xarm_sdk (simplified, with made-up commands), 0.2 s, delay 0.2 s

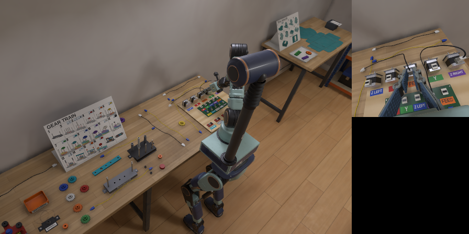R 491 -303 94, 63 2 -77, 3 -100 -1, 16. Base. Camera -468 1003 1384, 48 -52 -71, -66 -75 9
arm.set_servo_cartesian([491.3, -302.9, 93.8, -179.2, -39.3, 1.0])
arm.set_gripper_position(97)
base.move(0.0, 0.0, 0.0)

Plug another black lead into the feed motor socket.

arm.set_servo_cartesian([490.9, -303.3, 76.3, -179.3, -38.3, 1.0])
arm.set_gripper_position(0)
base.move(0.1, -0.1, 0.0)
